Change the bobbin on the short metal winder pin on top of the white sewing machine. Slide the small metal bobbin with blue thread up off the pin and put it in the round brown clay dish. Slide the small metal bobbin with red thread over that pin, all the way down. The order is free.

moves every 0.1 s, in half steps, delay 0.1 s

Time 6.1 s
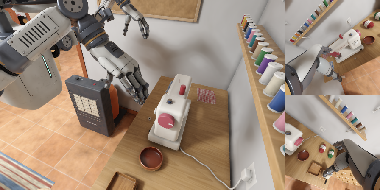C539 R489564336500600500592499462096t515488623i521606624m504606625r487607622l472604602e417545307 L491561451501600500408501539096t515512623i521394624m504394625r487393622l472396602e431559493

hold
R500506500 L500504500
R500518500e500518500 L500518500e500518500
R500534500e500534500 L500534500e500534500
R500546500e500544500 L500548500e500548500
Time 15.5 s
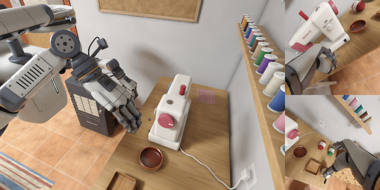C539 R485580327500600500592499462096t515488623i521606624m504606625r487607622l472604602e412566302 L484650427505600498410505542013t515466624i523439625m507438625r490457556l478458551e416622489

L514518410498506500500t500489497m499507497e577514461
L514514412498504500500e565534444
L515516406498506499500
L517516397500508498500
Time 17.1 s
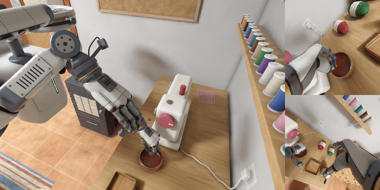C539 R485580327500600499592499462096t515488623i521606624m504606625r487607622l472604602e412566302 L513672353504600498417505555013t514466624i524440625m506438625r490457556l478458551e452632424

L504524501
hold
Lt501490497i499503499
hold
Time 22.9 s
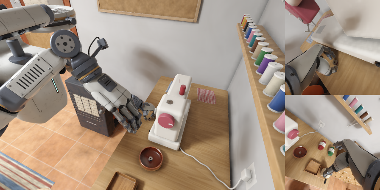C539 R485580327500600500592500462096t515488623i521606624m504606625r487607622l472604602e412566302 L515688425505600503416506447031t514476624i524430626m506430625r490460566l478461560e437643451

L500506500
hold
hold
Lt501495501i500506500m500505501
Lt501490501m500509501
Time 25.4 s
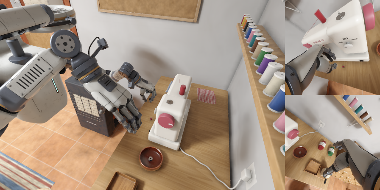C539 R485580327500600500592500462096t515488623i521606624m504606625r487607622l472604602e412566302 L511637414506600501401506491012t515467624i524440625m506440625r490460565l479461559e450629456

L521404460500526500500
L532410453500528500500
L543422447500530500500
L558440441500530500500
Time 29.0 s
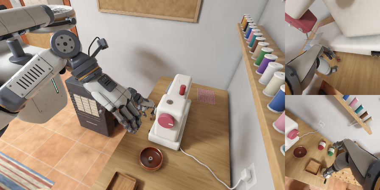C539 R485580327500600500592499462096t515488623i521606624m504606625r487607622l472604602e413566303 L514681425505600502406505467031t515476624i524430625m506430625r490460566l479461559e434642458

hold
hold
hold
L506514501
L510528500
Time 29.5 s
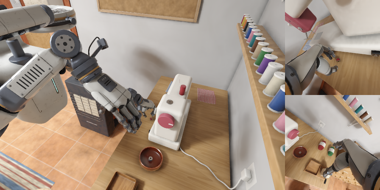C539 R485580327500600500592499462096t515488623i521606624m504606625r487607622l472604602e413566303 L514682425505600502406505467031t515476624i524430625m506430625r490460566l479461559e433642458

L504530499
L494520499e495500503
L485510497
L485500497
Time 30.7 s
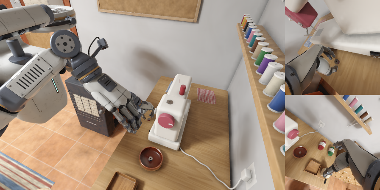C539 R485580327500600500592500462096t515488623i521606624m504606625r487607622l472604602e412566302 L512685424505600502410506457031t515476624i524430625m506430625r490460566l479461559e433644454

hold
L502500500500498500500
hold
hold
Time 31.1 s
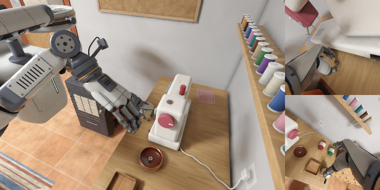C539 R485580327500600500592499462096t515488623i521606624m504606625r487607622l472604602e412566302 L513685423505600502411506455031t515476624i524430625m506430625r490460566l479461559e434644453

hold
L502512501
L507524503
L504526501
L502520500
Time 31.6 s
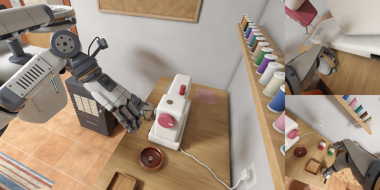C539 R485580327500600500592499462096t515488623i521606624m504606625r487607622l472604602e412566302 L514687424505600502411505455031t515476624i524430625m506430625r490460566l479461559e434644452

L500512500
hold
hold
Lt500494500i500505500m500505500
Li500510500m500509500
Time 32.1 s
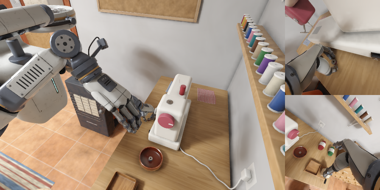C539 R485580327500600500592499462096t515488623i521606624m504606625r487607622l472604602e412566302 L514690424505600502411505455031t515476624i524430625m506430625r490460566l479461559e433645452

Li500506500m500504500
Lt500495500i500504500m500504500
Li500502500m500503500
Lt500499500i499500500m501500500
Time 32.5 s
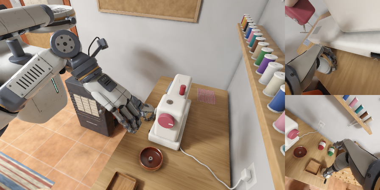C539 R485580327500600500592499462096t515488623i521606624m504606625r487607622l472604602e412566302 L514690424505600502411505455018t515470624i524438625m506437625r490460566l479461559e433645452

Lt500494498i499503499m500502499r500500499l500500499
Lt501489496i499505498m500504498r500500497l500500497
L500500500t501487496i499506498m499506498l501500497
L500488500i499507498r500500497
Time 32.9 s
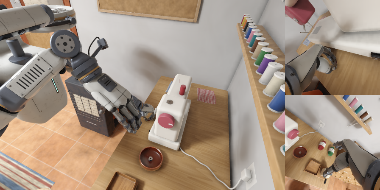C539 R485580327500600500592500462096t515488623i521606624m504606625r487607622l472604602e412566302 L514690424505600502411505455014t515468624i523439625m506438625r490460565l479461558e433645452

L500474500t500491498i499505499r500500497l501499498
L500470500t500494498i500504499m500504498l500500498
L500476500r500500497l500500498
L500488502t500493498l500500498
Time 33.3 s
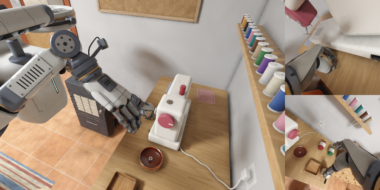C539 R485580327500600500592500462096t515488623i521606624m504606625r487607622l472604602e412566302 L514686424505600502411506455013t515467624i524440625m505438625r490460561l479460555e434644452

L500496500r500499497l500499498
hold
hold
L500500500t500492498m500505499r500499498l500499498
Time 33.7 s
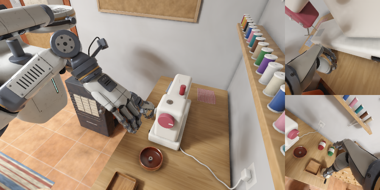C539 R485580327500600500592500462096t515488623i521606624m504606625r487607622l472604602e412566302 L514684424505600502411506455013t515467624i524440625m505439624r490459558l479459553e434644452

L500496500t500491497
L498482499500502500500
L495462495500506500500m500505498r499499499
L490438492500514500500i499504499e511486520
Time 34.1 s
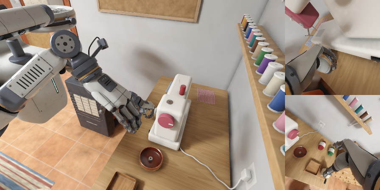C539 R485580327500600500592500462096t515488623i521606624m504606625r487607622l472604602e412566302 L514682424505600502411506455013t515467623i524440625m505438625r490458556l478458551e434644453

L487420489500520500500t500491498m500506497e516480525
L486408485500524502500t500490497r500499500
L490402482500526502500t500489497i499505498
L493400481500526500500
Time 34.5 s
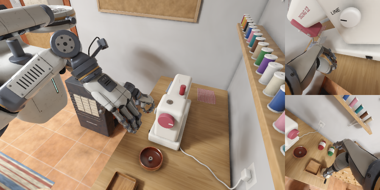C539 R485580327500600500592500462096t515488623i521606624m504606625r487607622l472604602e412566302 L511666421505600502406506468013t515467624i524440625m505439625r490457556l478458551e437640457

L497400478500524500500
L502400475500522500500
L506404472500522502500
L507404470500522502500
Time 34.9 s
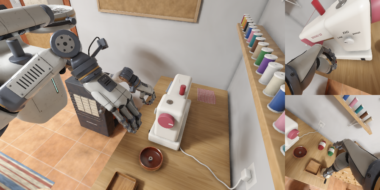C539 R485580327500600500592500462096t515488623i521606624m504606625r487607622l472604602e413566302 L511644416506600501401506485012t515467624i524441624m505439625r490457556l478458551e446634456

L511404469500522500500
L516406465500522500500
L522410462500522500500
L532416453500526500500
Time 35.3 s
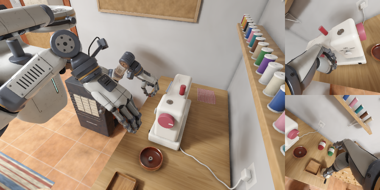C539 R485580327500600499592499462096t515488623i521606624m504606625r487607622l472604602e412566302 L513623409505600500400505501012t515467624i524441624m505439625r490457556l478458551e457624449

L545426448500528500500
L560446441498530500500
L567466437498530499500
L566486441500528498500
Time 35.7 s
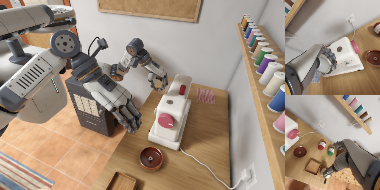C539 R485580327500600499592499462096t515488623i521606624m504606625r487607622l472604602e412566302 L522608398504600499402504522012t515467624i524441624m505439625r490457556l478458551e466610438

L556500452500524498500
L538508468500514498500
L519514485499506496500
L509512496
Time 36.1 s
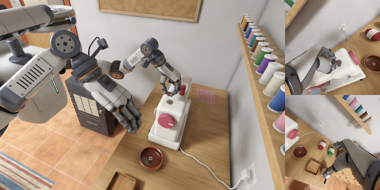C539 R485580327500600499592499462096t515488623i521606624m504606625r487607622l472604602e412566302 L534606388504600499408504538012t515467624i524441624m505439625r490457556l478458551e468601430

hold
L502502500498500500500
L500502498
L500502500500500500500
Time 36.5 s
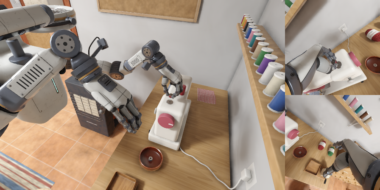C539 R485580327500600500592499462096t515488623i521606624m504606625r487607622l472604602e412566302 L535608387505600498408506539012t515467624i524441624m505439625r490457556l478458551e468602430

hold
L500500500
hold
L500502500
L501512504
L502522508t499489497i499504499m501507497
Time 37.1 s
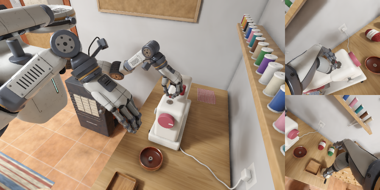C539 R485580327500600500592500462096t515488623i521606624m504606625r487607622l472604602e412566302 L535608387505600498408506539012t515467624i524441624m505439625r490457556l478458551e468602430

L502526508
L501524504
L500520502
L500516500
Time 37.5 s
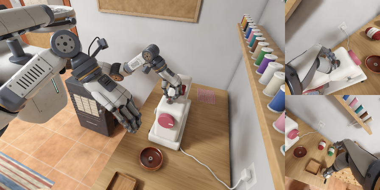C539 R485580327500600500592500462096t515488623i521606624m504606625r487607622l472604602e412566302 L535613388505600498408506539013t515467624i524441625m507439625r490457556l478458551e467606431

L500516500t499490497i499503499m499506497
L500514500
L500508500t500491497
Lm500506498
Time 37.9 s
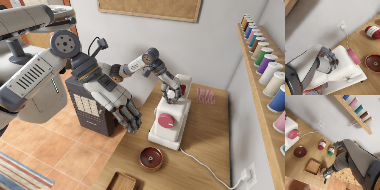C539 R485580327500600500592500462096t515488623i521606624m504606625r487607622l472604602e412566302 L535616389505600498408506539013t514467624i524441625m506439624r490457556l478458551e467608432

L500502500t500490497
Lt500489497i499504499
Lm500507497
hold
L500502500
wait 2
Lt500495499i499502500m500503499
Lt500501500i500501500m500501500
Lt500502500i500498500m500498500
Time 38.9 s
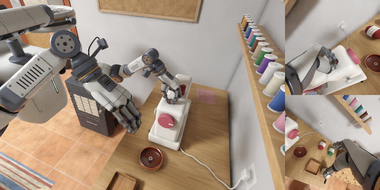C539 R485580327500600500592499462096t515488623i521606624m504606625r487607622l472604602e412566302 L535617389505600498408506539013t515468624i524440625m506438625r490457556l478458551e467608432

Lt500504500i500496500m500496500
L500502500t500508500i500490500m500491500r500501502l500501501
Li500491500r500500504l500502505
Lr500501504l500501504
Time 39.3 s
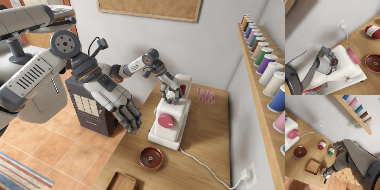C539 R485580327500600500592500462096t515488623i521606624m504606625r487607622l472604602e412566302 L535617389505600498408505539027t515474624i524433625m506432625r490458557l478459551e467609432

Ll501502504
L500490500r500503504l501501504
L500474500r500502504l501500504
L492456502r500501504
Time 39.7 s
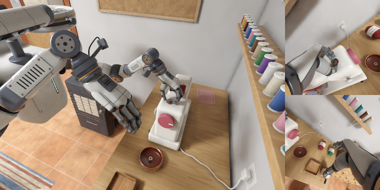C539 R485580327500600500592500462096t515488623i521606624m504606625r487607622l472604602e412566302 L535616389505600498408506539033t514477624i524429625m506429625r490460563l479461557e467608432

L480438509
L463436517r500500502l500500501
L450446522
L452462522
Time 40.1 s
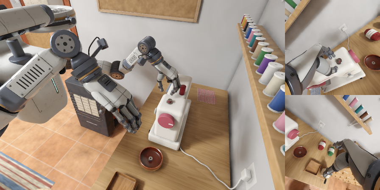C539 R485580327500600500592500462096t515488623i521606624m504606625r487607622l472604602e412566302 L529603391505600498408506539033t514477624i524429625m506429625r490460566l479461560e468603432

L463474517
L478486509
hold
hold
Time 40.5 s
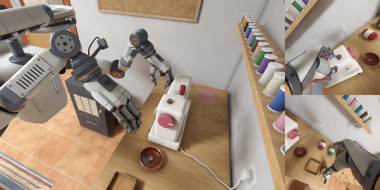C539 R485580327500600500592500462096t515488623i521606624m504606625r487607622l472604602e412566302 L523598394505600498408506539033t514477624i524429625m506429625r490460566l479461560e468603435

hold
hold
hold
hold
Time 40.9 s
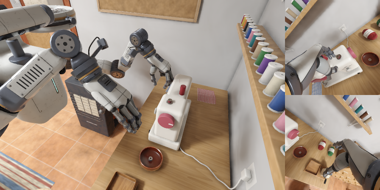C539 R485580327500600500592500462096t515488623i521606624m504606625r487607622l472604602e412566302 L523598394505600498408506539033t514477624i524429625m506429625r490460566l479461560e468603435

hold
hold
hold
hold
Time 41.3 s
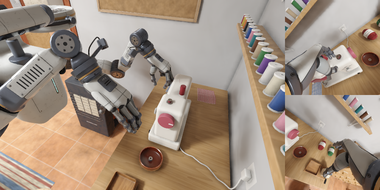C539 R485580327500600500592499462096t515488623i521606624m504606625r487607622l472604602e412566302 L523598394505600498408506539033t514477624i524429625m506429625r490460566l479461560e468603435

done
